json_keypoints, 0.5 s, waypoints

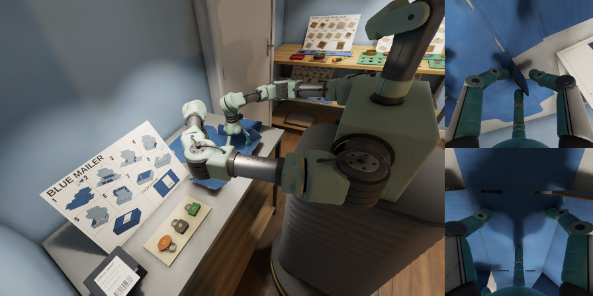R 535 -73 17, -1 1 -100, -90 44 1, 101, tips 0 -58 147, 51 29 146, -51 29 147. L 626 94 63, 14 0 -99, -4 100 0, 40, tips 0 28 146, 24 -14 147, -24 -14 146. Base. Camera 94 582 677, 48 -59 -65, -84 -53 -13
{"right": {"points": [535.8, -73.7, 137.0, 589.0, -99.5, 16.3, 480.5, -46.3, 17.6], "thumb": [0.0, -58.2, 146.5], "index": [50.8, 28.8, 146.4], "middle": [-50.7, 29.3, 146.7]}, "left": {"points": [608.9, 93.8, 181.5, 624.3, 124.5, 62.6, 626.9, 64.3, 62.7], "thumb": [0.0, 28.0, 146.5], "index": [24.5, -14.0, 146.6], "middle": [-24.4, -14.2, 146.2]}, "base": [0.0, 0.0, 0.000]}

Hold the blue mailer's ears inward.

{"right": {"points": [533.5, -74.7, 122.6, 580.7, -97.8, 2.4, 485.3, -51.6, 2.9], "thumb": [0.0, -57.2, 147.0], "index": [44.4, 25.9, 148.1], "middle": [-43.6, 28.5, 147.7]}, "left": {"points": [610.0, 93.7, 180.7, 625.6, 116.2, 61.9, 627.5, 72.5, 61.9], "thumb": [0.0, 18.4, 146.5], "index": [16.5, -9.1, 146.7], "middle": [-18.4, -11.1, 146.2]}, "base": [0.1, -0.1, 0.000]}
